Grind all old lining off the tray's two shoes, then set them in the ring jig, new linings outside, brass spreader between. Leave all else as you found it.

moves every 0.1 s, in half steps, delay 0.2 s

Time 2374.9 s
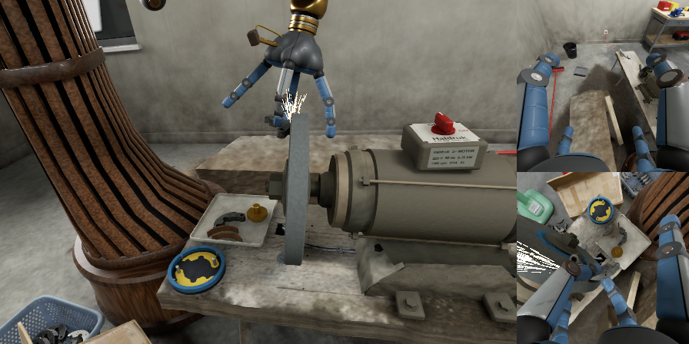C529 R506556410467592479523529593008t500484678i630500671m495513677r385500677e454472358 L532449563578550461505434425195t500610679i610500679m500390679r390500679e399482601

R506502503500498497500
hold
hold
hold
hold
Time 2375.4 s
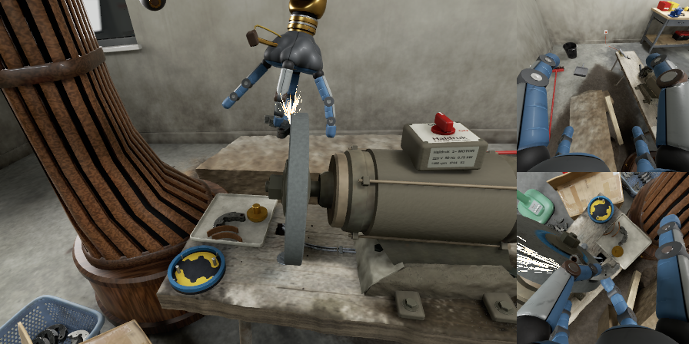C529 R506556410468593479524529593008t500484678i630500671m495513677r385500677e454472358 L532449563578550461505434425195t500610679i610500679m500390679r390500679e399482601

hold
hold
R504502504500498497500
hold
hold
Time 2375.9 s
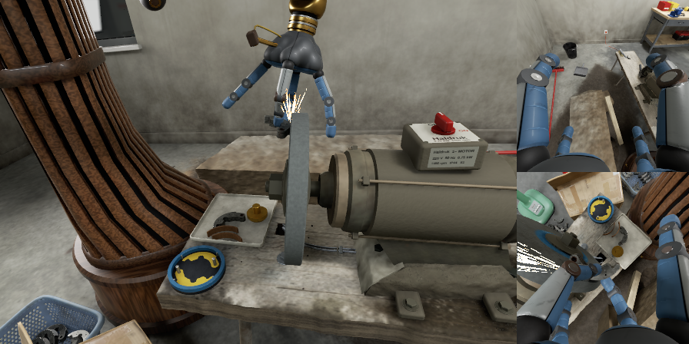C529 R506557410469593479524529593008t500484678i630500671m495513677r385500677e453472358 L532449563578550461505434425195t500610679i610500679m500390679r390500679e399482601

hold
R504502501
hold
hold
hold
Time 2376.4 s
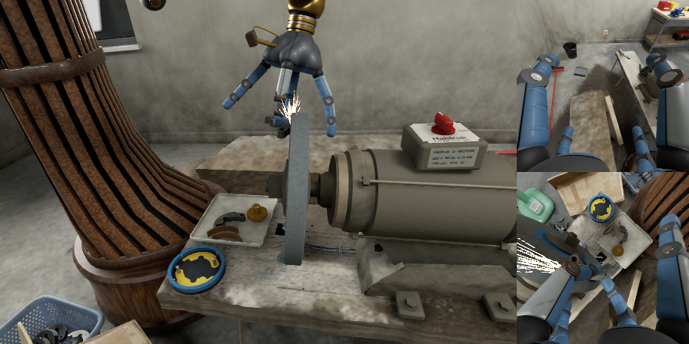C529 R506557410470593479524529593008t500484678i630500671m494513677r385500677e453472358 L532449563578550461505434425195t500610679i610500679m500390679r390500679e399482601

hold
hold
hold
hold
hold
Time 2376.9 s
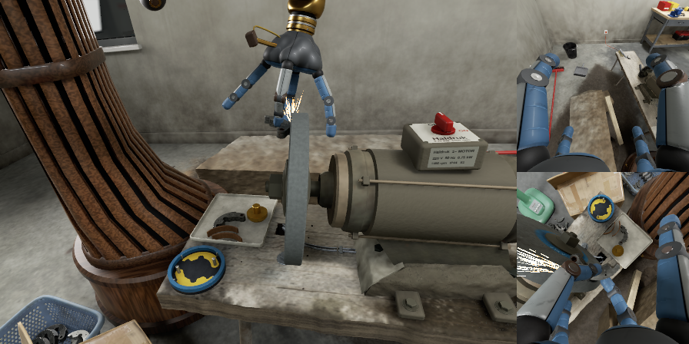C529 R506557410470593479524529593008t500484678i630500671m494513677r385500677e453472358 L532449563578550461505434425195t500610679i610500679m500390679r390500679e399482601

hold
R504502501500498497500
hold
hold
Rt500519487m506484491
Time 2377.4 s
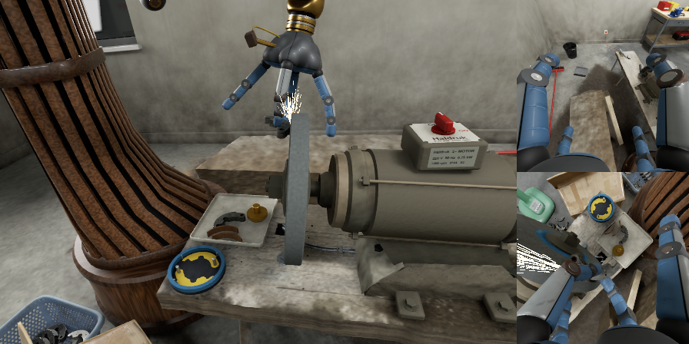C529 R506557410471593479524529593008t500484678i630500671m494513677r385500677e453472357 L532449563578550461505434425195t500610679i610500679m500390679r390500679e399482601

hold
hold
hold
hold
hold
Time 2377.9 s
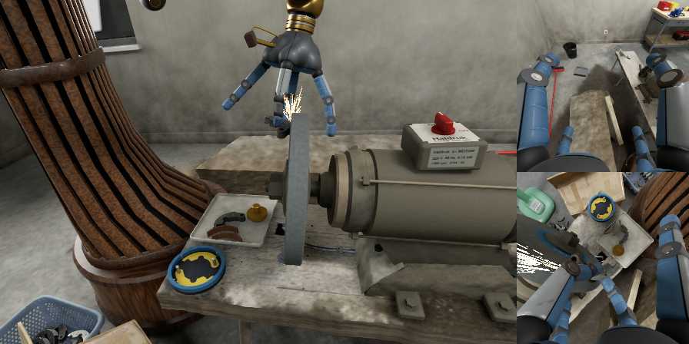C529 R506557410471593479525529593008t500484678i630500671m494513677r385500677e453472357 L532449563578550461505434425195t500610679i610500679m500390679r390500679e399482601

hold
hold
hold
R506502503
hold
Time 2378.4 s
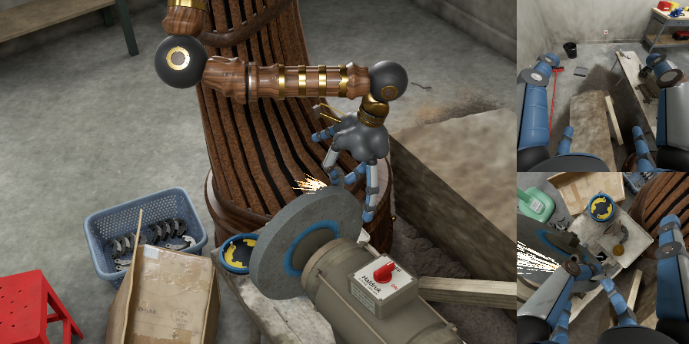C540 R515781572465593507585529544008t500484678i630500671m494513677r385500677e441697576 L646674655523550416448434446195t500610679i610500679m500390679r390500679e585707779

hold
hold
hold
hold
hold
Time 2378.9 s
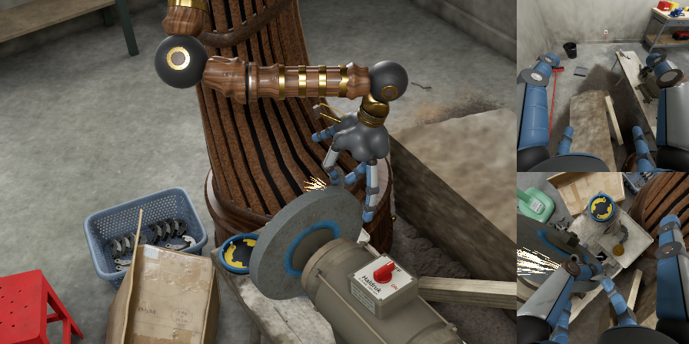C540 R515781572465593508585529544008t500484678i630500671m494513677r385500677e441697576 L646674655523550416448434446195t500610679i610500679m500390679r390500679e585707779

hold
hold
hold
hold
hold
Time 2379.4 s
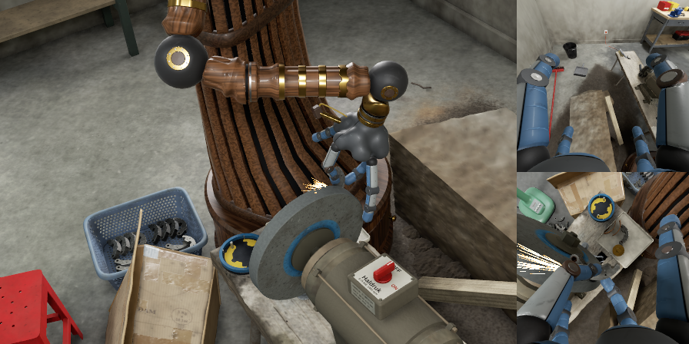C540 R515781572465593508585529544008t500484678i630500671m494513677r385500677e441697576 L646674655523550416448434446195t500610679i610500679m500390679r390500679e585707779

hold
R502502504
R500502508498496498500
R497500510
R497498512
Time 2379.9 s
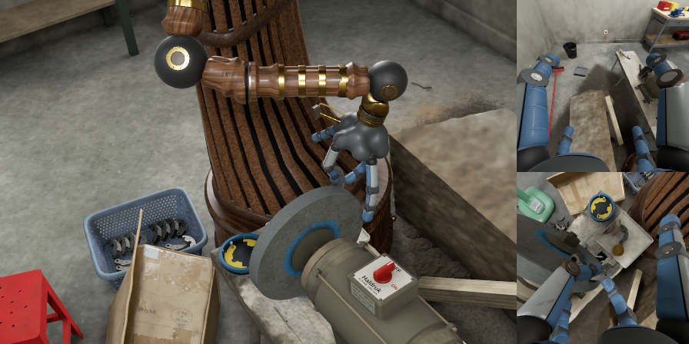C540 R515782573465594507585528545008t500485678i630500671m495513677r385500677e440697576 L646674655523550416448434446195t500610679i610500679m500390679r390500679e585707779

R503490516e490494499
R511484517e498496496
R511488511e498496498
hold
hold
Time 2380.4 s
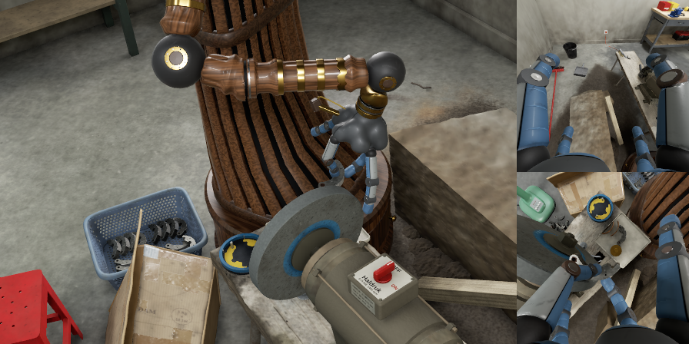C540 R516779576466594506585528545008t500485678i630500671m495513677r385500677e440697576 L646674655523550416448434446195t500610679i610500679m500390679r390500679e585707779

hold
hold
hold
hold
R505468514
